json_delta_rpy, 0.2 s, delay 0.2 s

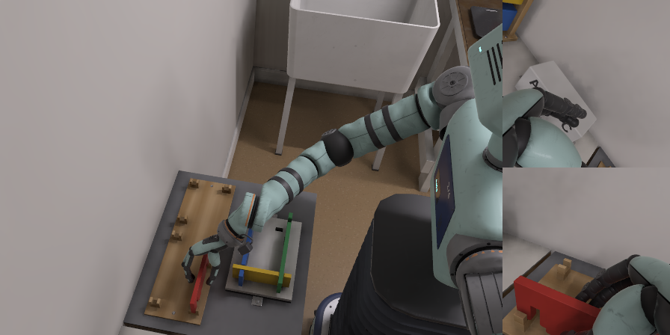R 551 152 55, -2 57 -82, 100 4 0, 27, tips 13 19 104, 18 59 105, 3 59 105. L 399 383 264, 65 -74 -15, -63 -64 44, 81, tips 13 10 103, 18 -89 104, 3 -89 105. Base. Camera 375 611 1032, 11 -63 -77, -98 -21 4

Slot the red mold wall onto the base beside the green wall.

{"right": {"grip": 0.04, "thumb": {"thumb_x": 1.2, "thumb_y": 8.2, "thumb_z": -2.7}, "index": {"index_x": -0.1, "index_y": -3.8, "index_z": -1.3}, "middle": {"middle_x": 0.1, "middle_y": -3.6, "middle_z": -2.2}}}
